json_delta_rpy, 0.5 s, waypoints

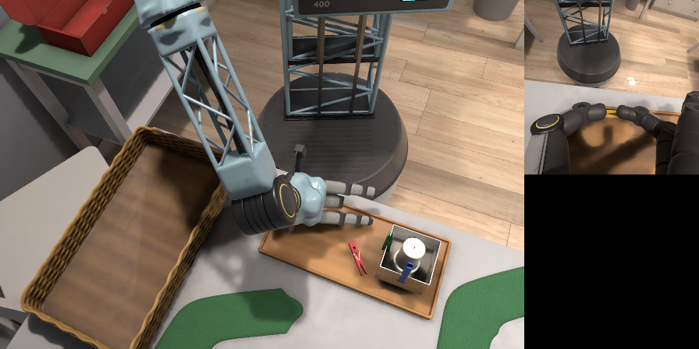R 558 -80 27, -50 31 -81, 34 93 15, 14, tips 0 -20 158, 30 122 159, 0 18 160, -30 123 159. Camera 1000 -106 889, -49 -9 -87, -3 100 -9

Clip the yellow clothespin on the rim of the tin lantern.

{"arm": {"position": {"x": 32.2, "y": 5.3, "z": -2.2}, "rotation": {"roll": -0.1, "pitch": -0.5, "yaw": -9.7}, "grip": 0.10, "thumb": {"thumb_x": 0.0, "thumb_y": -0.9, "thumb_z": 1.6}, "index": {"index_x": 0.0, "index_y": 2.8, "index_z": -2.8}, "middle": {"middle_x": 0.0, "middle_y": 0.1, "middle_z": -0.1}, "ring": {"ring_x": 0.0, "ring_y": 2.5, "ring_z": -2.4}}}
